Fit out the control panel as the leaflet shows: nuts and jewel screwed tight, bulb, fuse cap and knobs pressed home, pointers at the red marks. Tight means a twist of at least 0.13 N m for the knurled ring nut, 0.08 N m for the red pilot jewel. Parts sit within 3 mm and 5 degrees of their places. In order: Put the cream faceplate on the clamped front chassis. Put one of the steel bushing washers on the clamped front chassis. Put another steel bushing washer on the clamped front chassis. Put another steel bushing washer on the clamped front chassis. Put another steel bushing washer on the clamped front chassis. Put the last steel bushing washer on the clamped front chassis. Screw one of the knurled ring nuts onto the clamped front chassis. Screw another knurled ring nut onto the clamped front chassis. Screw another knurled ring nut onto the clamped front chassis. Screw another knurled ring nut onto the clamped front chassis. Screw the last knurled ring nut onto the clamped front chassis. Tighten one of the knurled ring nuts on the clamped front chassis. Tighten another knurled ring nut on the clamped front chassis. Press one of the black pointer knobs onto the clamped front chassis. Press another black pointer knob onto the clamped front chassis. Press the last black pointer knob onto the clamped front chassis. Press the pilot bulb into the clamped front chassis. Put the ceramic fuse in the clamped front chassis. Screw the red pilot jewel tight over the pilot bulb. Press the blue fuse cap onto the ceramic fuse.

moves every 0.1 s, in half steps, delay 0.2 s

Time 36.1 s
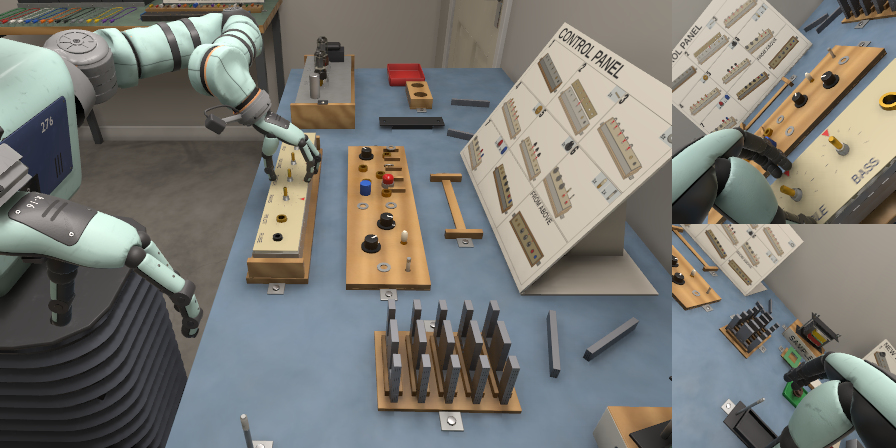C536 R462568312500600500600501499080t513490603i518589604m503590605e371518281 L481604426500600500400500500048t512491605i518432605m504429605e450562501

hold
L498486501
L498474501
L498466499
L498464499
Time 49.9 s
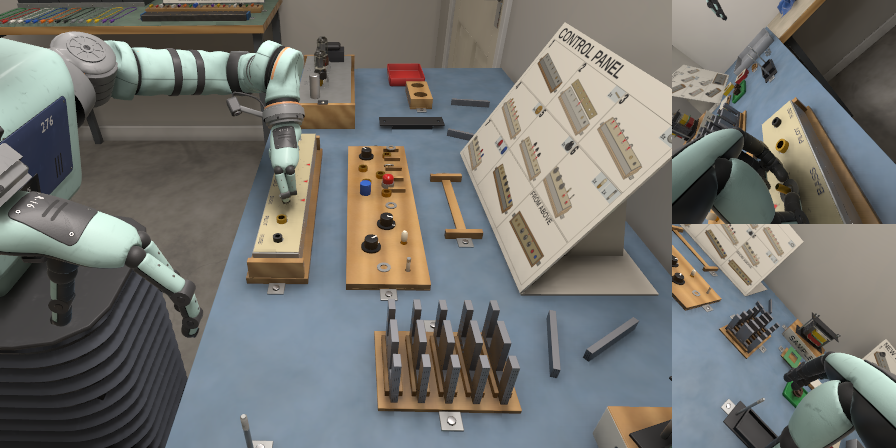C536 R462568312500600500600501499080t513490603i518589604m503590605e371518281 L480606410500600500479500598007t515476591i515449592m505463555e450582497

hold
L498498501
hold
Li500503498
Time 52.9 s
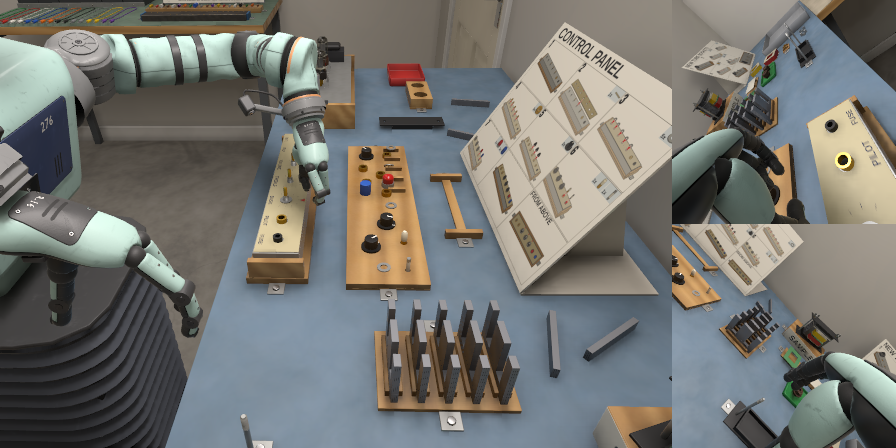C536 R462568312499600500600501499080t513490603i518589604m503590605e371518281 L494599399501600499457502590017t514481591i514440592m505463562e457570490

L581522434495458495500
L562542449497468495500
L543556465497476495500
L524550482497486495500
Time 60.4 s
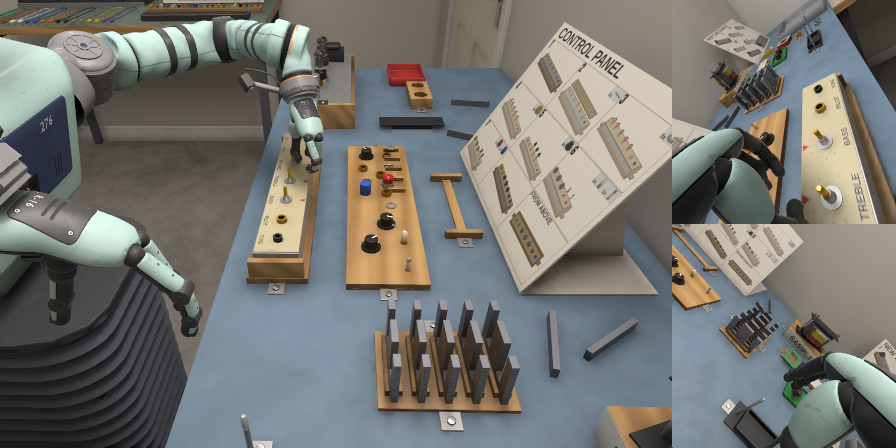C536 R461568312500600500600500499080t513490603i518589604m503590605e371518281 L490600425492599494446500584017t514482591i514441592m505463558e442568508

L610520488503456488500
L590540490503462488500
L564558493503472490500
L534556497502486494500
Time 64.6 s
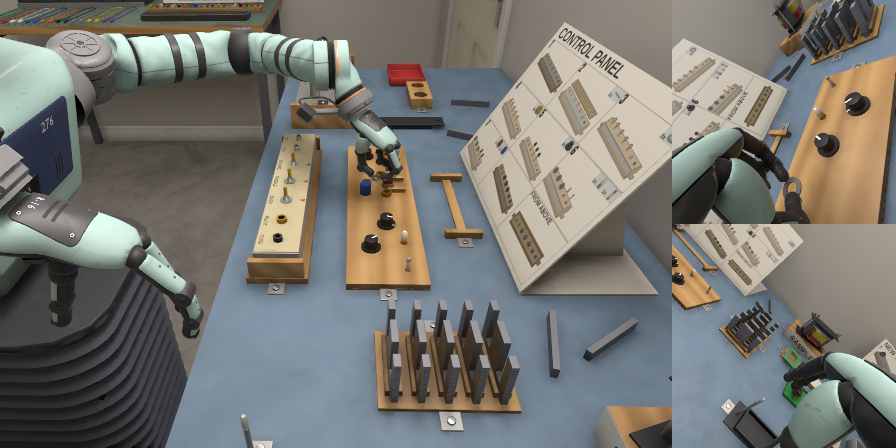C536 R462568311499600500600501499080t513490603i518589604m503590605e370518281 L517603424504600498419505558007t515476591i516449592m505463555e453570496

L385492554503528505500
L393498548503526505500
L409500541502522507500
L438502528503516505500
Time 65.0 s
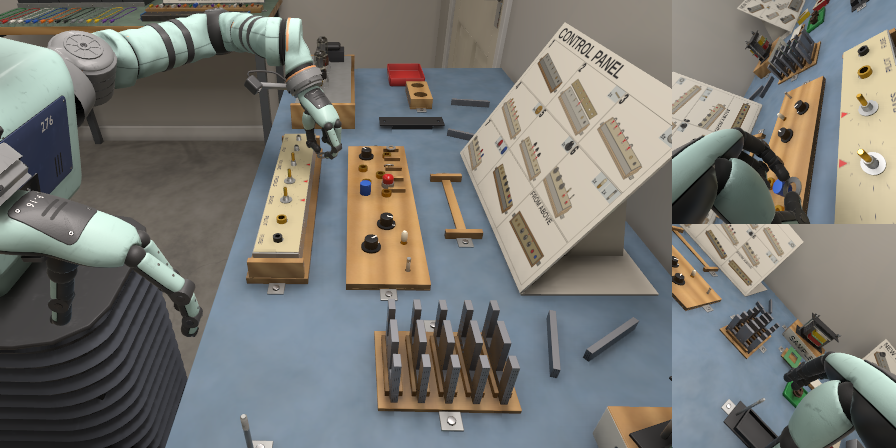C536 R462568312499600500600501499080t513490603i518589604m503590605e371518281 L493599436503600499432503573007t515475591i516449592m505462555e438565513

L465504515501510504500
L486504506
L496500501
hold
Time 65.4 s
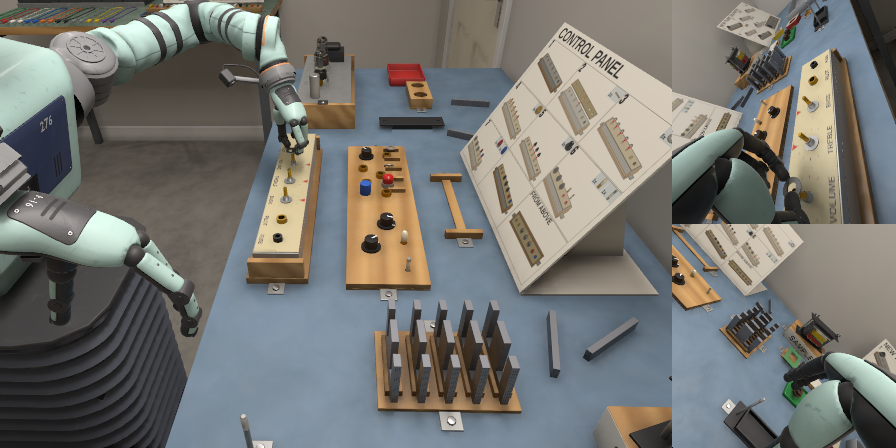C536 R461568312499600500600501499080t513490603i518589604m503590605e371518281 L481600441501600500439501579007t515475591i516449592m505462555e426561520

hold
L499498502493500502500
L503502503489500503500
L504510501491500502500
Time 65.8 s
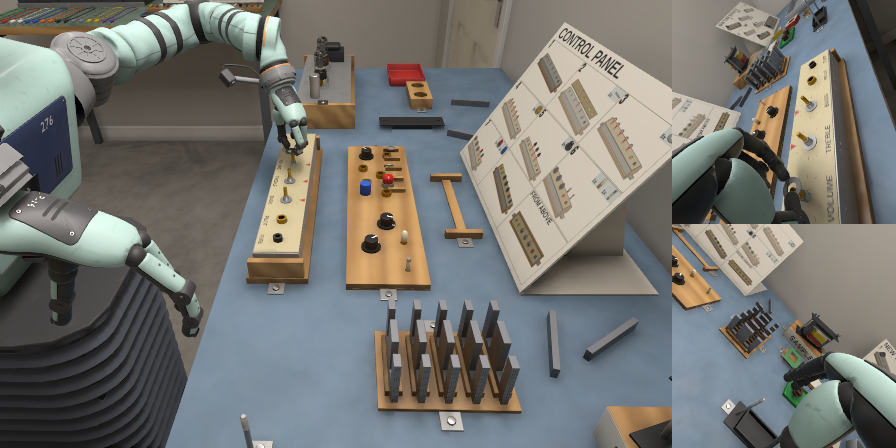C536 R462568312499600500600501499080t513490603i518589604m503590605e371518281 L481600441500600499439501580007t515475591i516449592m505462555e426561520

L500518500
L498518499
L498516499
L498514499
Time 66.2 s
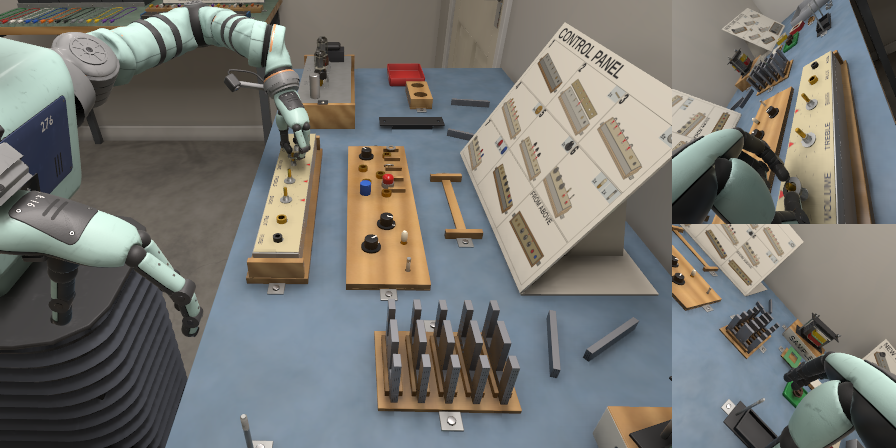C536 R462568312499600500600501499080t513490603i518589604m503590605e371518281 L482604441498600494439504579007t515475591i516449592m505462555e425563521

L498512501
L498506501
hold
L498498499
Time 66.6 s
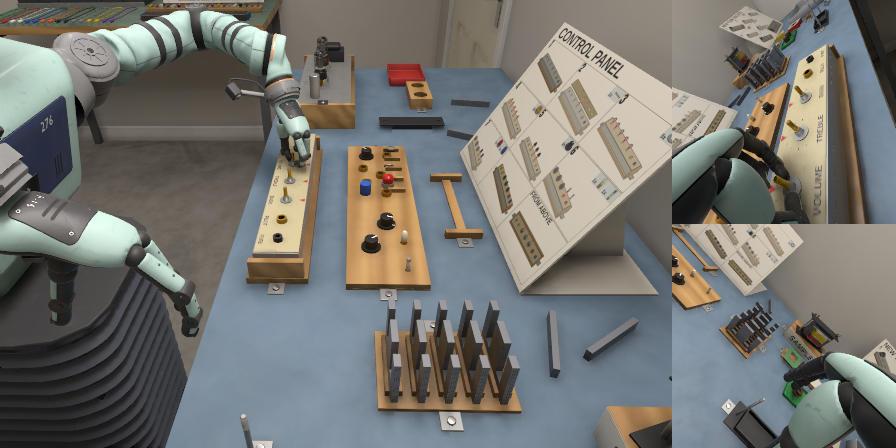C536 R462568312500600500600501499080t513490603i518589604m503590605e371518281 L482607441498600494439504579007t515475591i516449592m505462555e425564521

hold
Lt500498499i500504498
L498498501t500499500i500502500
L495496503t500501500i500499500
L495494503t500502500i500498500
L498490501t500503500i500498500
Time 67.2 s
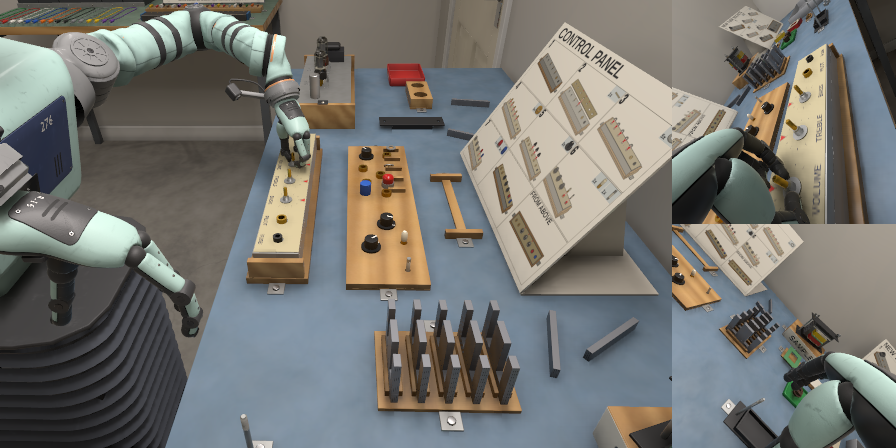C536 R462568312499600500600501499080t513490603i518589604m503590605e371518281 L482607441498600494439504579007t515475591i516449593m505462555e425565521

L501478502501498498500t500503500i500497500
L507468506500494500500t499507501i499492499m500501503
L528464518500484500500t499504500m500500505
L553466534502472499500t499502500i498495499m500500505
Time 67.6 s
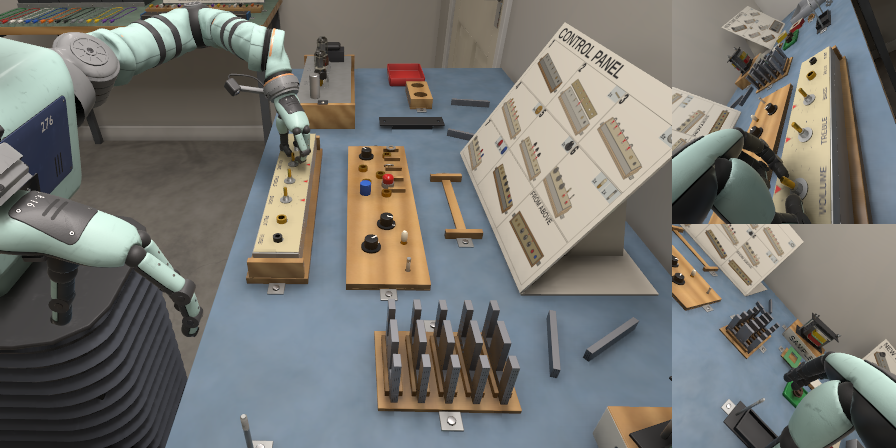C536 R462568312500600500600500499080t513490603i518589604m503590605e371518281 L482604442499600494438504579012t515479591i516446593m505462555e424563521

L575480551502460499500m500500505
L593492562502448499500
L603496569503442497500
L606498572505440497500
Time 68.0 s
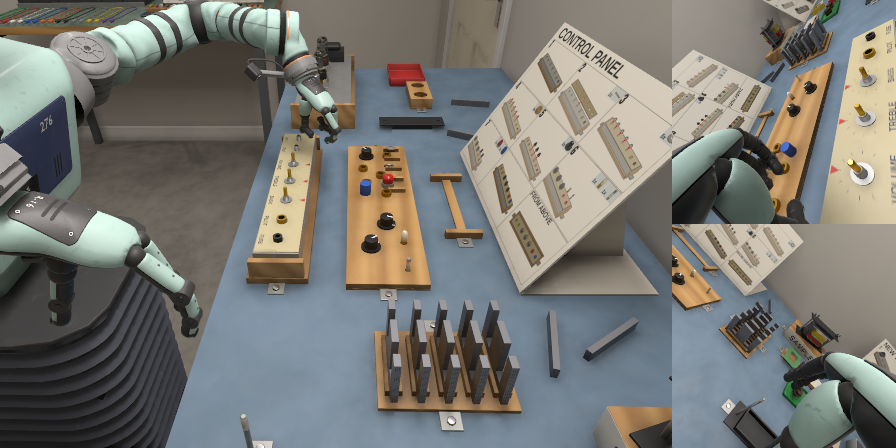C536 R462568312500600500600500499080t513490603i518589604m503590605e371518281 L496599451500600495421503561018t514482591i514440592m505463561e426561520

L603506569505442497500
L595516562505448495500
L574536548504458495500
L553550534503470497500
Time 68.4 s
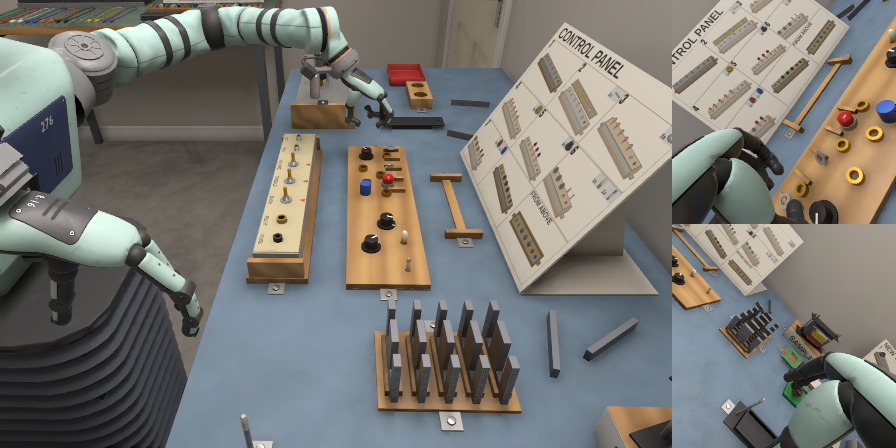C536 R462568312500600500600500499080t513490603i518589604m503590605e371518281 L519600466502600498402502522018t514482591i514440592m505463562e434563516

L527548520503482497500
L507538506
L498520501
hold
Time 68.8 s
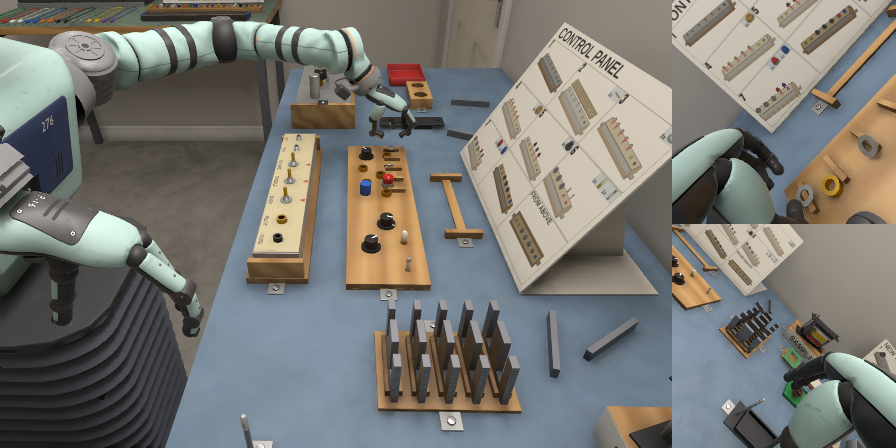C536 R462568312499600500600501499080t513490603i518589604m503590605e371518281 L529610473503600499400503503018t514482591i514440592m505463562e440568511

L498498499
hold
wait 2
L496508499t501495500i501505500e502500499
L496518499
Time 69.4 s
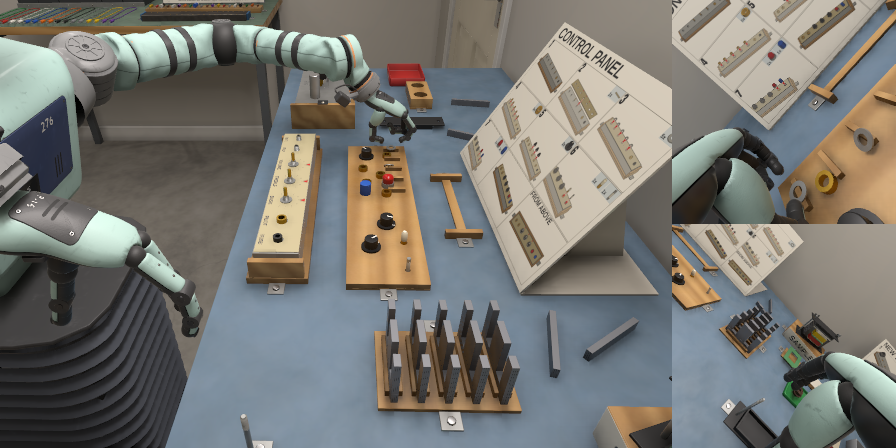C536 R462568312499600500600501499080t513490603i518589604m503590605e371518281 L529612472504600500400504503018t514482591i514440592m505463562e440570511

L498514499i501505500
L500510500i500505500
Lt500499500i500505500
Lt500498500i500505500
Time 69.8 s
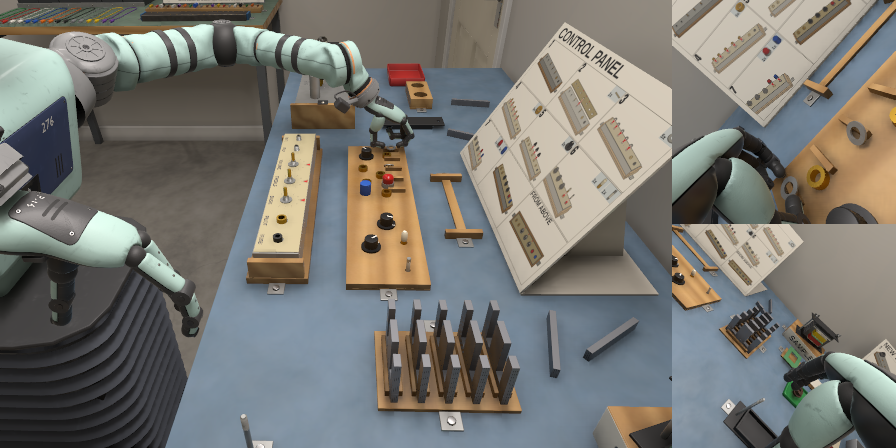C536 R462568312500600500600500499080t513490603i518589604m503590605e371518281 L529615472504600500400504503011t515477591i515444592m505463562e440570511

Lt500497500i501505500
Lt500499500i500501500
Li500502499
Lt500497499i500503498m500500497
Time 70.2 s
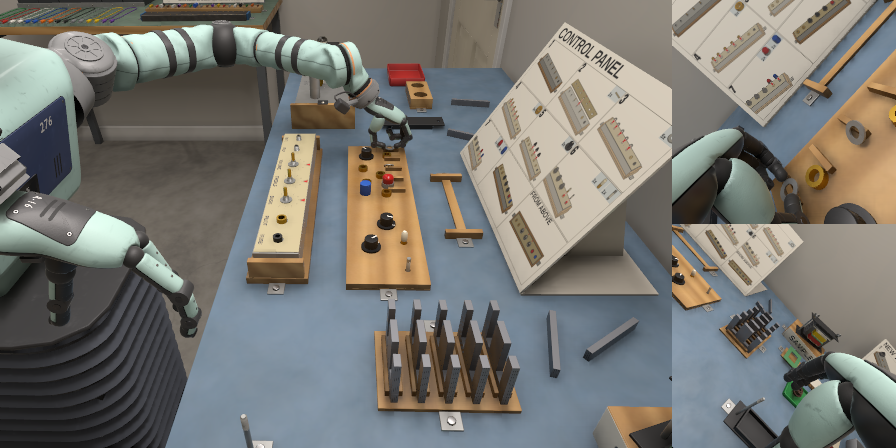C536 R461568312500600500600500499080t513490603i518589604m503590605e371518281 L529615472504600500400504503008t514477590i515449592m505463562e440571511

Li501504498
L498500499t500496499i501505498
L498486499m500500497
L492468498500504500500
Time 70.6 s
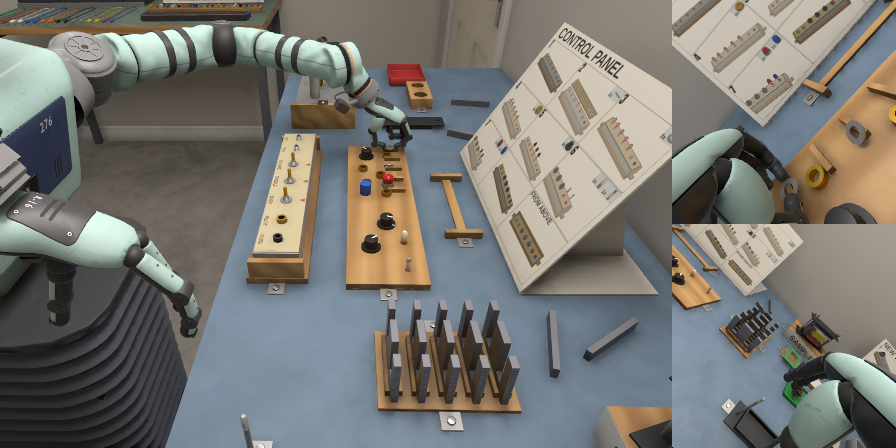C536 R461568312500600500600500499080t513490603i518589604m503590605e371518281 L529615472504600500400504503008t514476590i515448592m505463560e440571511

L467446491499514502500
L439436481499524502500m500500497
L411452470501538502500t500497499i500504499
L390476462501548502500t500498500i500502500
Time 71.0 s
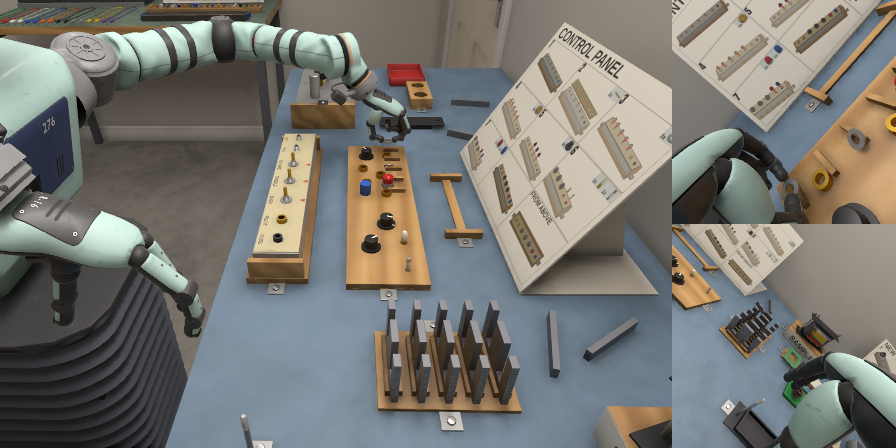C536 R462568312499600500600501499080t513490603i518589604m503590605e371518281 L526610471503600500400503508006t514475590i515451591m505463557e438567513

L403490468499542502500t500497501i500502502m500500507
L451496484499522504500t500496501i500503501
Lt500496501i500503501
Lt500496500
